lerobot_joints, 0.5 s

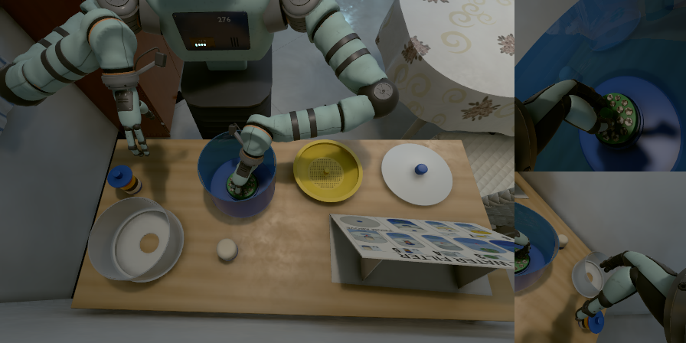R joints 80 57 -38 136 124 -144 139, 418 -132 283, 0 0 -100, 100 1 0, 81, tips 13 -9 104, 18 88 105, 3 88 105. L joints 73 52 -76 119 70 -75 91, 441 63 56, -18 -6 -98, -91 39 15, 25, tips 13 -21 104, 18 -58 105, 4 -58 105. Torso joints 213. Base. Camera 734 145 783, -41 -4 -91, -2 100 -4
{"right_j1.pos": 79.7, "right_j2.pos": 56.6, "right_j3.pos": -37.6, "right_j4.pos": 136.0, "right_j5.pos": 123.9, "right_j6.pos": -143.7, "right_j7.pos": 139.2, "right_grip.pos": 100, "right_thumb_x.pos": 12.7, "right_thumb_y.pos": -9.3, "right_thumb_z.pos": 103.6, "right_index_x.pos": 17.8, "right_index_y.pos": 87.6, "right_index_z.pos": 104.7, "right_middle_x.pos": 3.4, "right_middle_y.pos": 88.3, "right_middle_z.pos": 105.3, "left_j1.pos": 73.4, "left_j2.pos": 52.1, "left_j3.pos": -76.4, "left_j4.pos": 119.4, "left_j5.pos": 69.7, "left_j6.pos": -74.6, "left_j7.pos": 91.0, "left_grip.pos": 31, "left_thumb_x.pos": 12.8, "left_thumb_y.pos": -20.6, "left_thumb_z.pos": 104.4, "left_index_x.pos": 18.1, "left_index_y.pos": -58.1, "left_index_z.pos": 105.4, "left_middle_x.pos": 3.7, "left_middle_y.pos": -57.6, "left_middle_z.pos": 105.0, "t1.pos": 212.9, "forward.pos": 0.0, "left.pos": 0.0, "turn_left.pos": 0.0}

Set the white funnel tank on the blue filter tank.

{"right_j1.pos": 54.4, "right_j2.pos": 45.1, "right_j3.pos": -16.4, "right_j4.pos": 128.5, "right_j5.pos": 95.3, "right_j6.pos": -129.3, "right_j7.pos": 87.6, "right_grip.pos": 51, "right_thumb_x.pos": 12.8, "right_thumb_y.pos": 12.9, "right_thumb_z.pos": 104.7, "right_index_x.pos": 17.7, "right_index_y.pos": 64.6, "right_index_z.pos": 105.6, "right_middle_x.pos": 3.4, "right_middle_y.pos": 64.5, "right_middle_z.pos": 105.3, "left_j1.pos": 85.1, "left_j2.pos": 57.4, "left_j3.pos": -72.2, "left_j4.pos": 124.2, "left_j5.pos": 86.8, "left_j6.pos": -80.4, "left_j7.pos": 92.4, "left_grip.pos": 31, "left_thumb_x.pos": 13.1, "left_thumb_y.pos": -20.7, "left_thumb_z.pos": 104.5, "left_index_x.pos": 18.0, "left_index_y.pos": -58.0, "left_index_z.pos": 105.4, "left_middle_x.pos": 3.7, "left_middle_y.pos": -57.6, "left_middle_z.pos": 104.8, "t1.pos": 213.4, "forward.pos": -0.1, "left.pos": 0.0, "turn_left.pos": 0.0}
